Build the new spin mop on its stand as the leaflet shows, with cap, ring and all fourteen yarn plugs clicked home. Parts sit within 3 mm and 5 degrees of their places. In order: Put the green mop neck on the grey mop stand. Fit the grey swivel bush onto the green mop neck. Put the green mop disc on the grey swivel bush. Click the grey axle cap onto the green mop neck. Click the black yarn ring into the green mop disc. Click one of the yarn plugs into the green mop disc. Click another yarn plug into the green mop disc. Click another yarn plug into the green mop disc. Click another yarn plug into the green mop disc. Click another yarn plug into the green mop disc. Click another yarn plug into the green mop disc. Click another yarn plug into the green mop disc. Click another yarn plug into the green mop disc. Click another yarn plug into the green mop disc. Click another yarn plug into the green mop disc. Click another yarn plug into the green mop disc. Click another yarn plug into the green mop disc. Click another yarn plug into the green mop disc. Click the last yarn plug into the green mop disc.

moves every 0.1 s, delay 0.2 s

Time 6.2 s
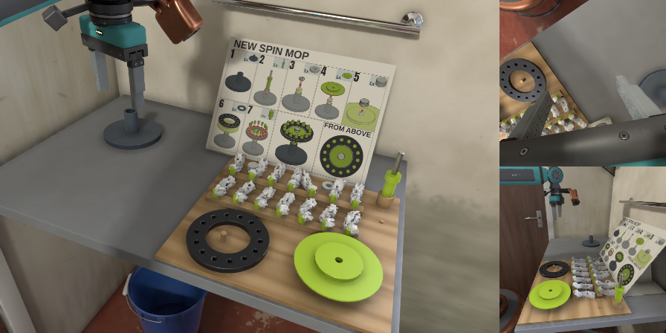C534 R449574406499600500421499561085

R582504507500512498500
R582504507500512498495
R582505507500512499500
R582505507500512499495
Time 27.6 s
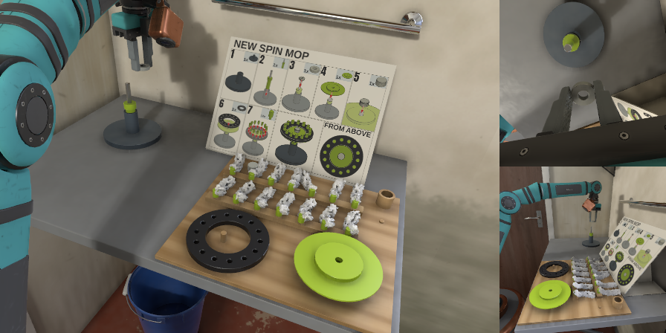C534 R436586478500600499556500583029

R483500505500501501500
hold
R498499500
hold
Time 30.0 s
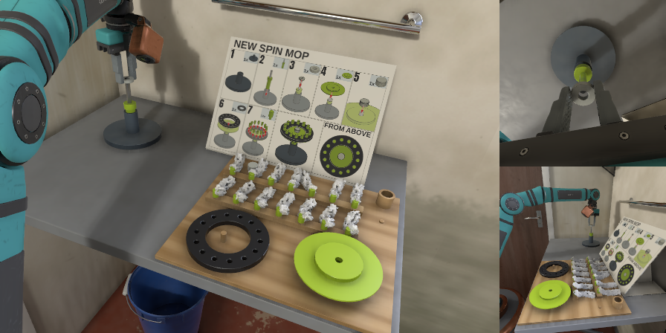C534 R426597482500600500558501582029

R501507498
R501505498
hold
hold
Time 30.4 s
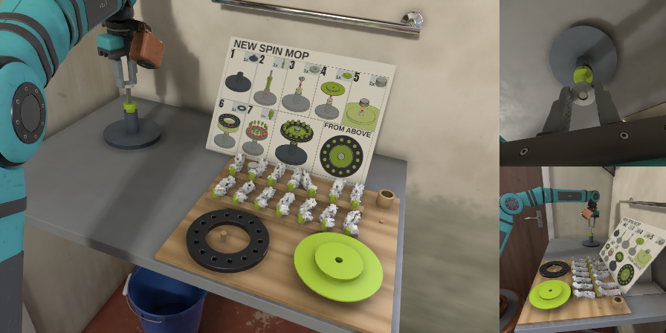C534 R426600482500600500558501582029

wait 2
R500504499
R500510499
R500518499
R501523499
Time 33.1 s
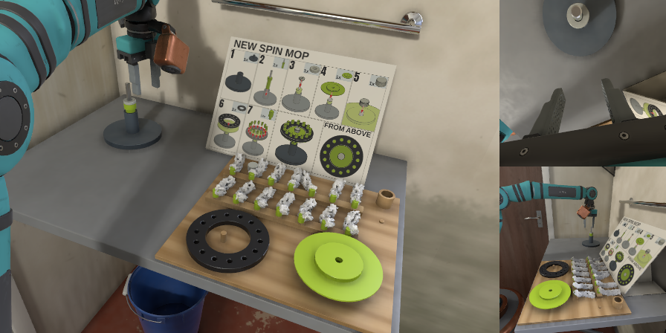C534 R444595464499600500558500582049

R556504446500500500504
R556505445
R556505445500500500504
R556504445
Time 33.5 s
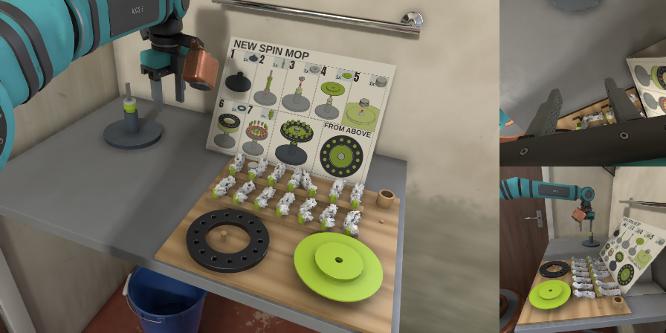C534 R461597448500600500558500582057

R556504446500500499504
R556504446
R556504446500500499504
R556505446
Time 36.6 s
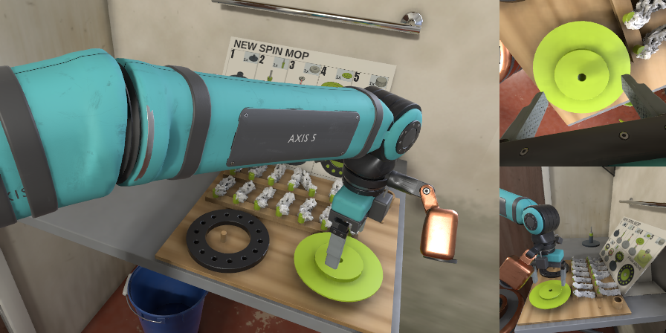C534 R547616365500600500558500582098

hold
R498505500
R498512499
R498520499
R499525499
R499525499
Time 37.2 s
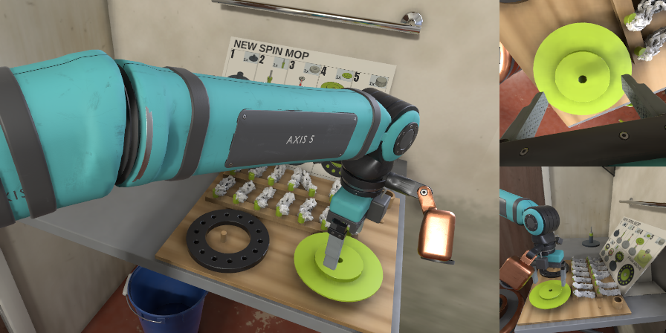C534 R547618365500600500558500582098

R499522499
R499514499
hold
hold
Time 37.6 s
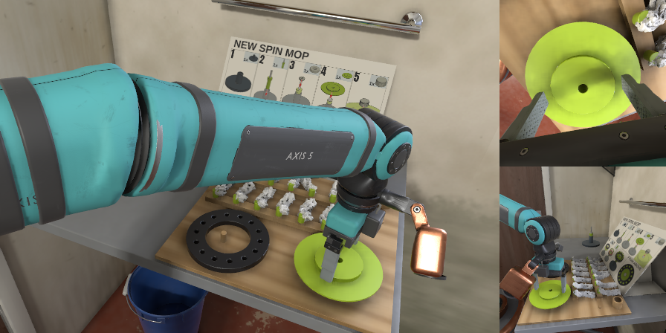C534 R547625365500600500558500582098

hold
R499499500500500500460
R499499500500500500460
R499499500500500500460
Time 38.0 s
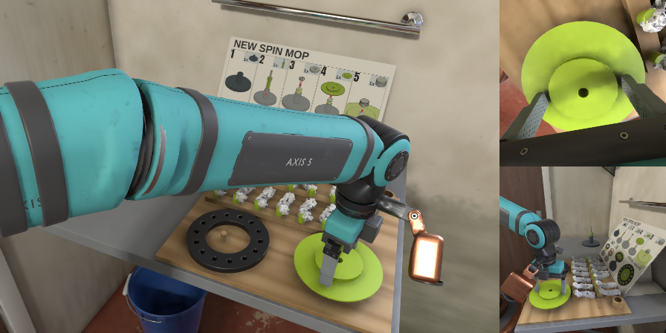C534 R547627365500600500558500582098

R499499499500500500490
R499498499500500500490
R499490499500500500490
R499479500
R499460500
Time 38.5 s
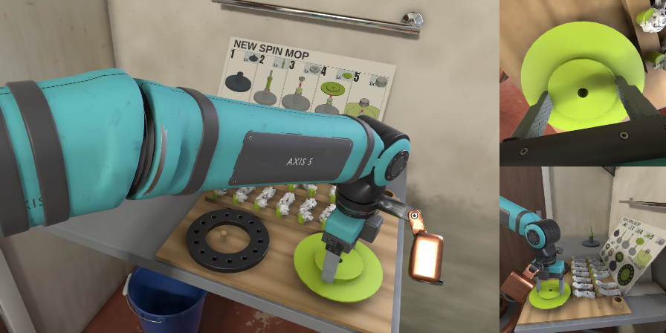C534 R547627365500600500558500582081

R497445501
R488438510
R476441521
R462455535
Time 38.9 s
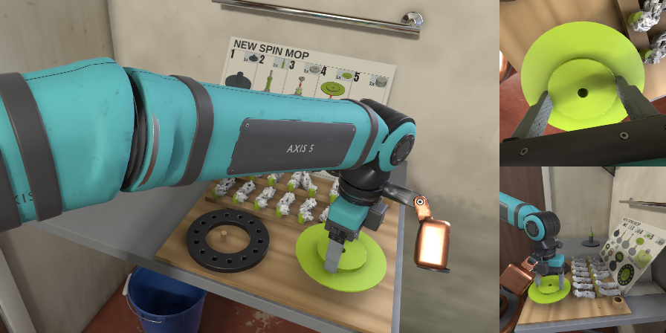C534 R547619365500600500558500582081

R452468544
R445479550
R442484553
R440486554
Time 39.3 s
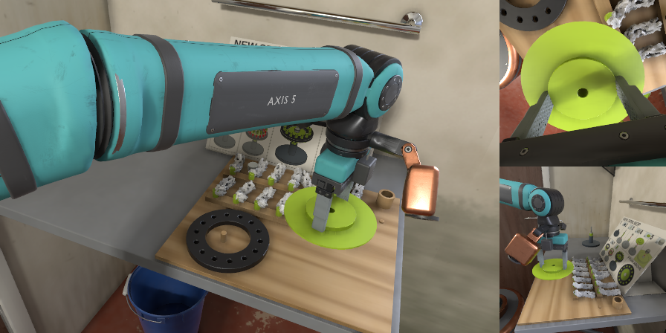C534 R538604373500600499558500582081

R440487555
R440488555
R440488554
R440488554
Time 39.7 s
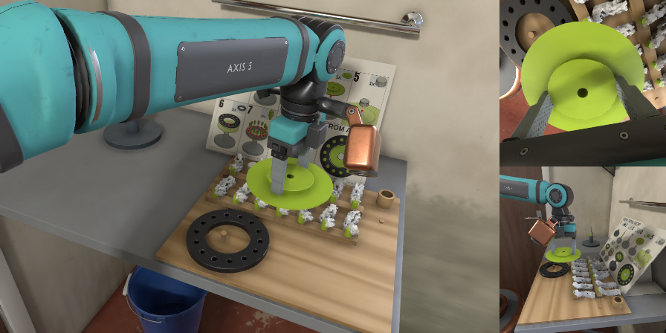C534 R522599389501600499558500582081

R440488554
R440488555
R440487555
R440488555
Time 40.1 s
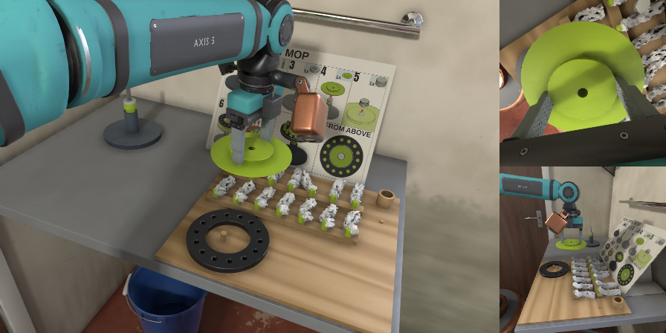C534 R504596406501600499558500582081

R441488555
R441488555
R441488555
R440488555
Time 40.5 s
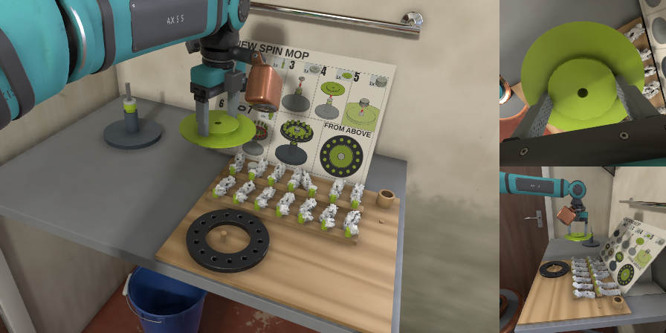C534 R487592423501600499558500582081

R440488555
R440489555
R440491555
R441493555
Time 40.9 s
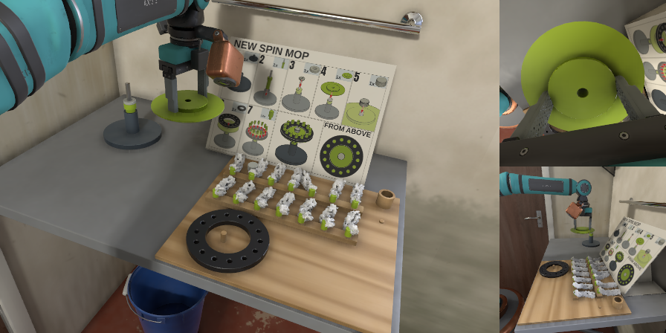C534 R469589440501600499558500582081

R441495555
R441498555
R441500555
R443503553
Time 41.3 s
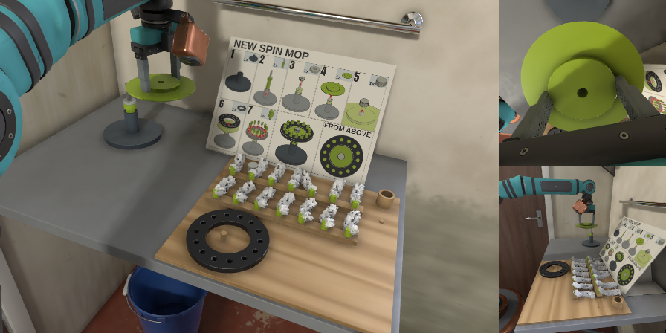C534 R452587456501600499558500582081

R447504549
R456504540
R467502530
R480500518
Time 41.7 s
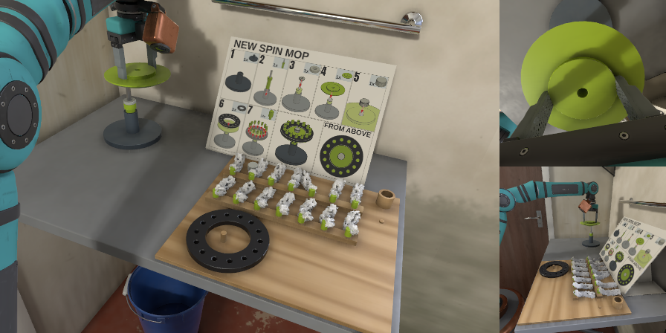C534 R435587473501600499558500582081

hold
hold
hold
hold
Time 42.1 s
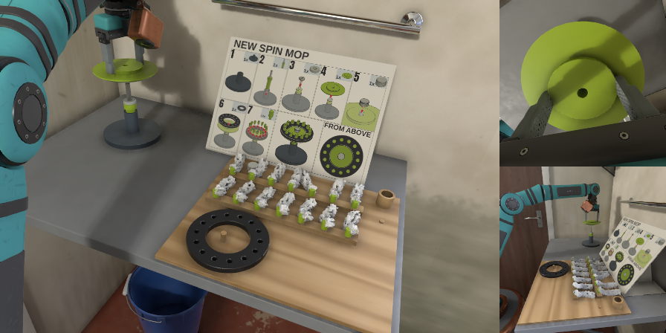C534 R426588481500600500558500582081

hold
hold
R502499498
R503498498
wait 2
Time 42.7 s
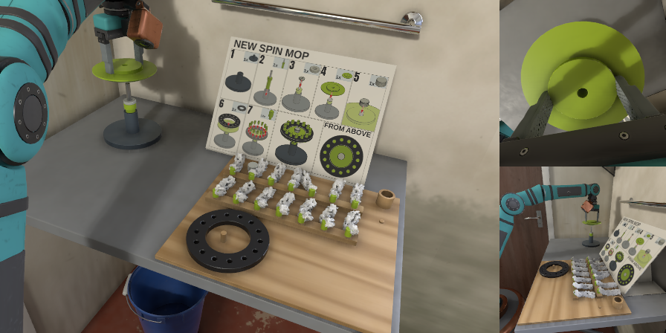C534 R426588481500600500558500582081

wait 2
R501502498
R501506498
R501509498
R501510498
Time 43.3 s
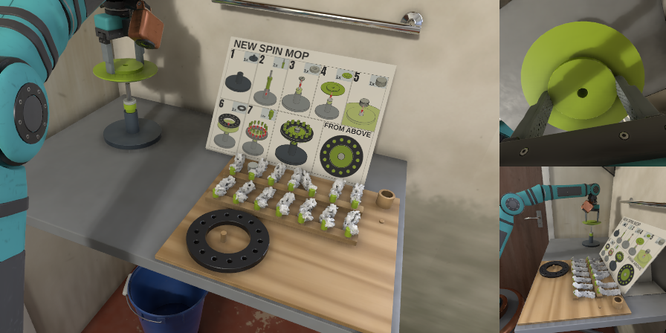C534 R427588481500600500558500582081

R501510499
R501509499
hold
hold
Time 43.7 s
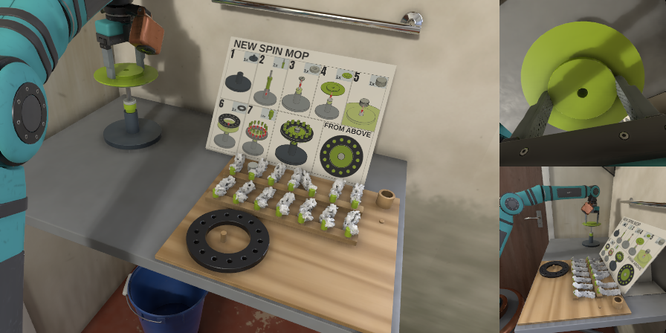C534 R427592481500600500558500582081

hold
hold
R500504498
R500509498
R500516498
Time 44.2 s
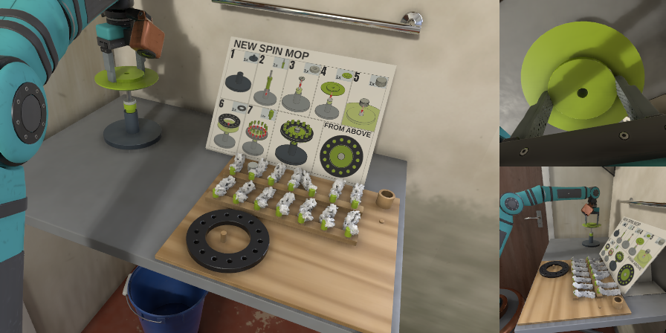C534 R427594481500600500558500582081

R501520499
R501521499
R501519499
R501512498
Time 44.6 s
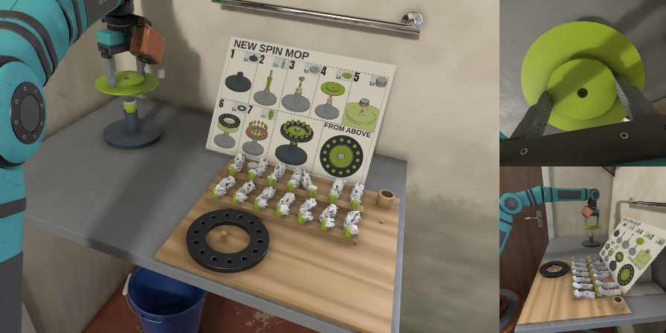C534 R427598481500600500558500582081

R501506498500500500517
hold
hold
hold
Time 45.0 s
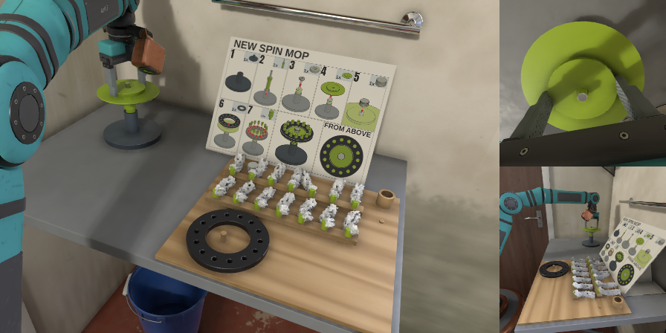C534 R427603481500600500558500582091

R500498499
R500490499
R502480498
R511466494500499500500
R523456489500498500500
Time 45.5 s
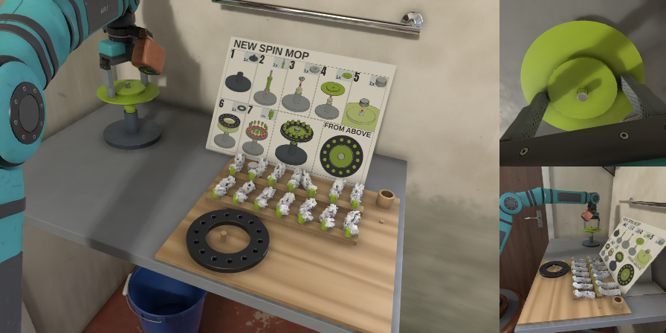C534 R427603481500600500558500582098

R539454482500496500500
R552458476501495500500
R563472472501494500500
R568486469500494500500
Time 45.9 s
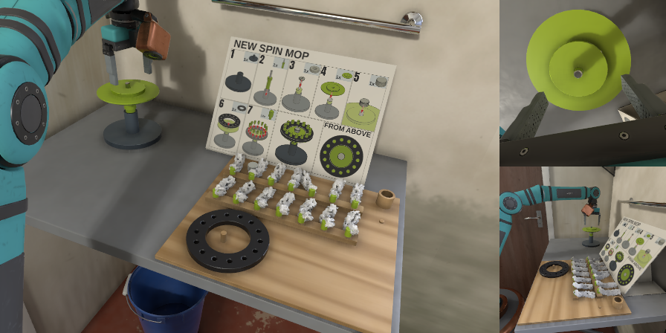C534 R432592479500600499556500583098

R571501468500493500500
R571511467500493500492
R570519467500493500500
R569524467500494499484
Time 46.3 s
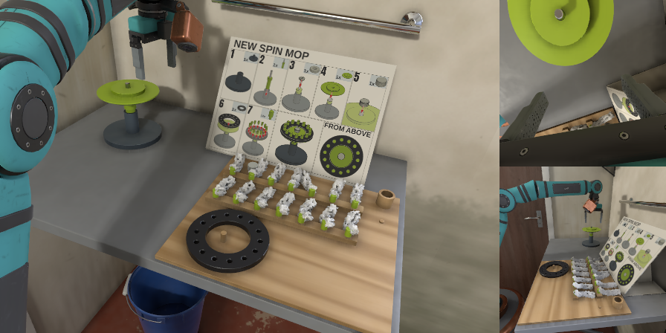C534 R451586470500600500551500586098

R568528468500494499500
R568530469500494499489
R567531469500494499500
R567532469500494499490
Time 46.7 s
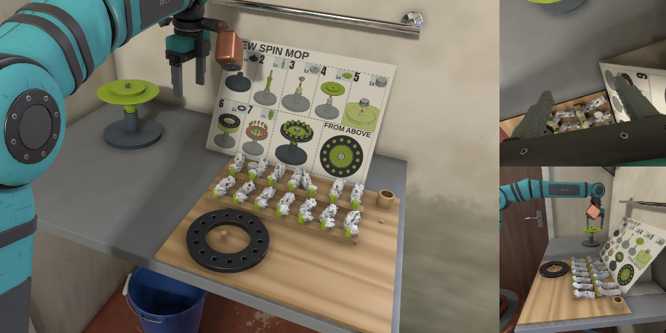C534 R472593461499600500544500590081

R566532469500494499500
R564533470500494499489
R557539473500495499500
R546544478500495499483
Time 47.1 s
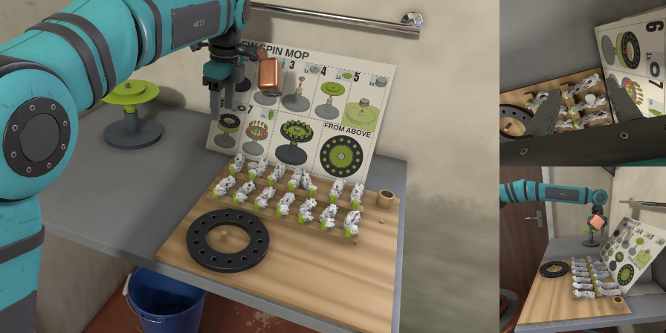C534 R492603451499600500538500592060

R531543485
R517535491
R508522496
R502511498
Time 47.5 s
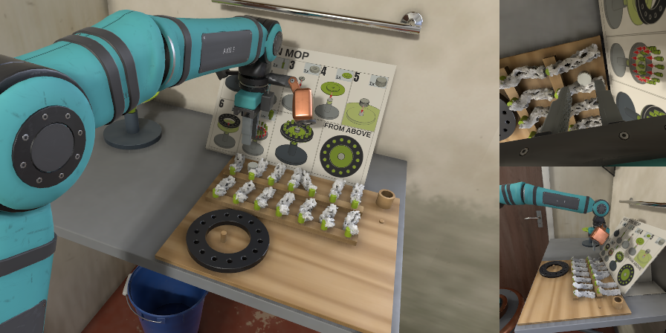C534 R507615444500600500533500594032

R500504499500500500500
hold
hold
hold
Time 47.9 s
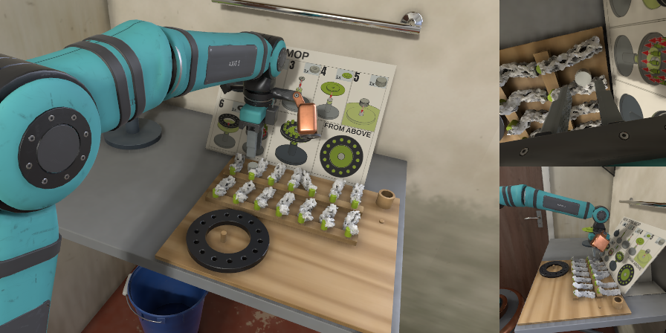C534 R509621443500600500533500594032

hold
hold
R498498499
R497498500
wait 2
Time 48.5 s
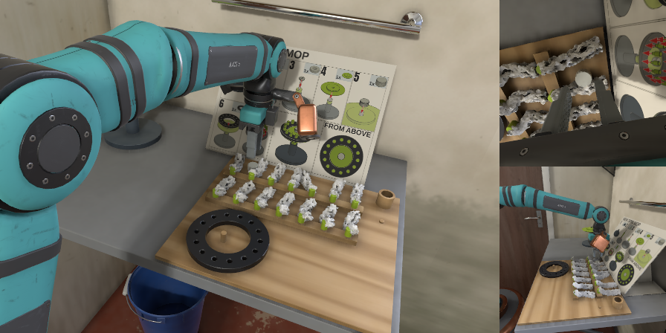C534 R509621443500600500533500594032

R499499499
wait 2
R499506500
R499514500
R499523500
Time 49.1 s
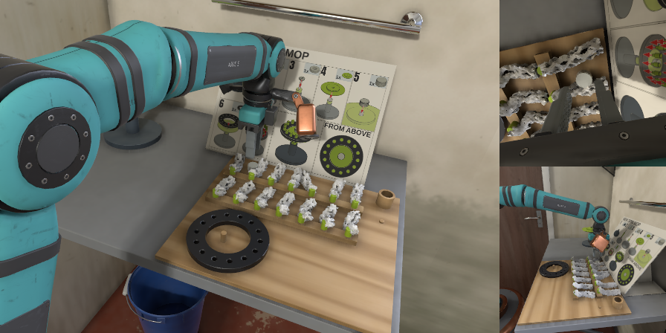C534 R509621443500600500533500594032

R499529500
R500528500
R499525500
R500516500
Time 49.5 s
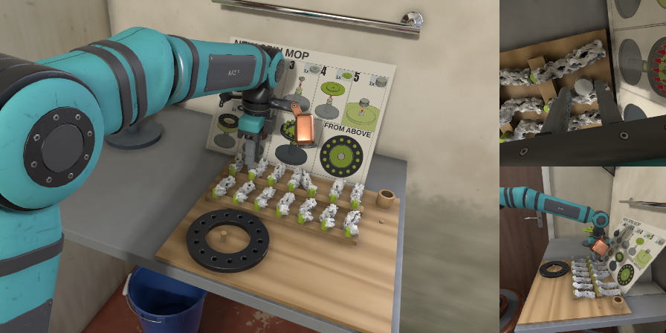C534 R509628444500600500533500594032

R499508499
hold
hold
hold
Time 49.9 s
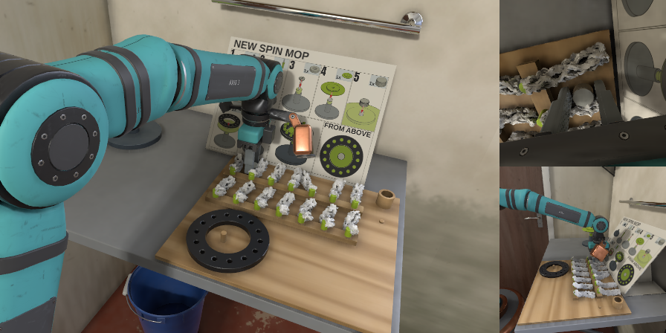C534 R509633444500600500533500594032

R499499500500500500468
hold
hold
R500499499
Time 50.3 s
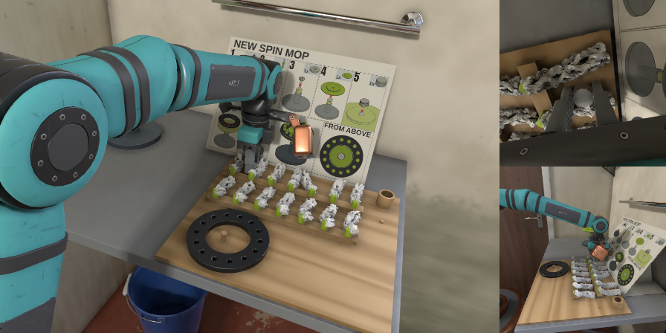C534 R509634444500600500533500594025

R500494499
R500486499
R498471500500501500500
R496455501500503500500
R486444505500504500500
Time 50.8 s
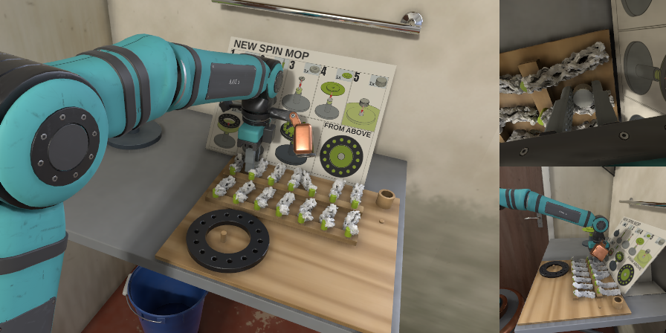C534 R509632444500600500533500594025

R472442511500505500500
R456447518500506500500
R445454523500506500500
R438459526500506500500
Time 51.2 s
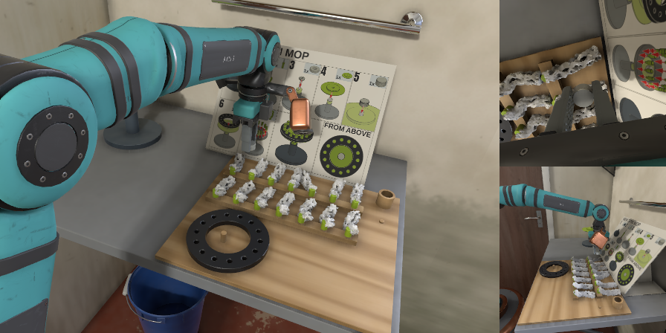C534 R504617446500600500537500593025

R436462527500505500500
R435463528500505500500
R434464528500505501500
R434466528500506501500
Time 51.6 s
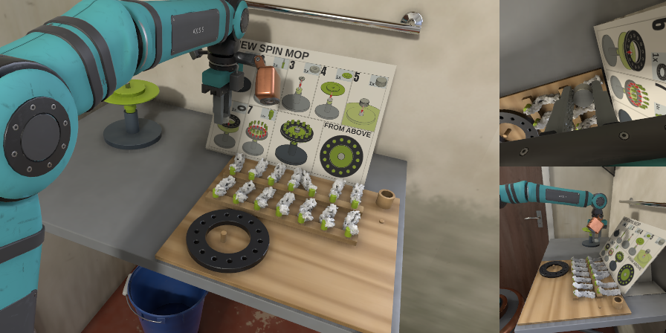C534 R487604454501600500543500591025

R433469528500506501500
R432473529501506501500
R430477530501505501500
R429482530501506501500
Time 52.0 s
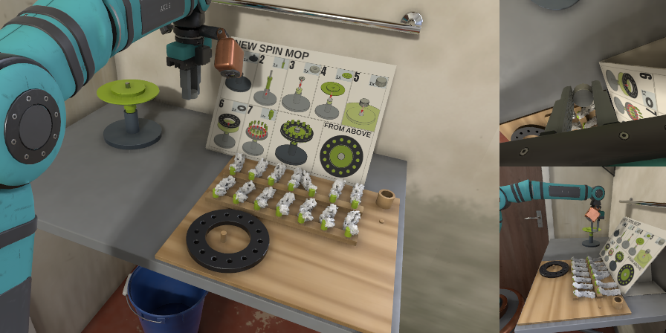C534 R467595463500600499548500588025

R428488531500506500500
R430494530500506500500
R432499529500505500500
R441502525500504501500
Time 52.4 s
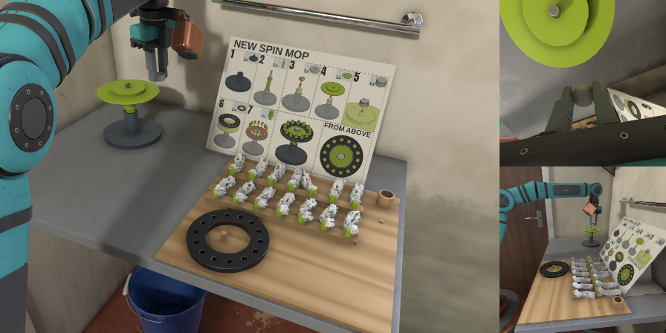C534 R446589473501600500553500585025

R453502519500503501500
R468502512
R483500506
hold
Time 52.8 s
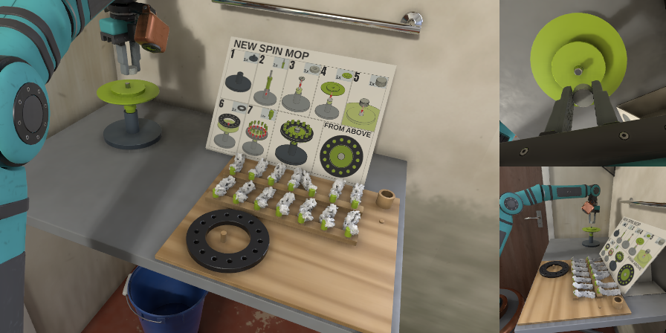C534 R429590481501600499557500582025

hold
hold
hold
hold
hold
